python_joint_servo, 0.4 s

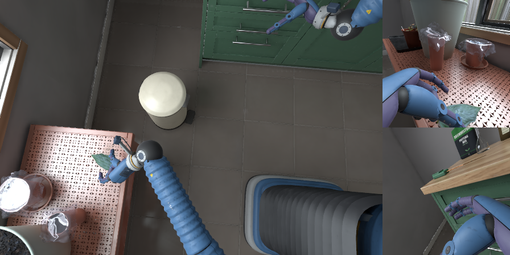R joints 20 126 -73 135 -37 -61 -127, 415 -709 849, 93 13 -34, 14 -99 -1, 116, tips 15 -27 139, 23 111 142, 6 111 142, -11 111 137. L joints 61 -7 -65 57 -11 -84 146, 941 -190 615, 67 -24 -70, -32 -95 2, 53, tips 15 6 142, 15 -88 142, 6 -34 80, -9 -31 71. Torso joints 242. Camera 615 -169 1501, 2 -21 -98, -100 -9 0
right.servo_j([0.352, 2.192, -1.267, 2.364, -0.649, -1.068, -2.217])
right.gripper.move(0.116)
right.move_thumb(0.015, -0.027, 0.139)
right.move_index(0.023, 0.111, 0.142)
right.move_middle(0.006, 0.111, 0.142)
right.move_ring(-0.011, 0.111, 0.137)
left.servo_j([1.064, -0.121, -1.127, 0.995, -0.198, -1.466, 2.540])
left.gripper.move(0.053)
left.move_thumb(0.015, 0.006, 0.142)
left.move_index(0.015, -0.088, 0.142)
left.move_middle(0.006, -0.034, 0.080)
left.move_ring(-0.009, -0.031, 0.071)
torso.move(0.242)

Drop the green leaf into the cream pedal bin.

right.servo_j([0.353, 2.194, -1.268, 2.366, -0.650, -1.069, -2.217])
left.servo_j([1.150, -0.182, -1.278, 0.791, -0.070, -1.410, 2.649])
left.move_index(0.015, -0.089, 0.142)
left.move_middle(0.007, -0.034, 0.080)
left.move_ring(-0.009, -0.032, 0.071)
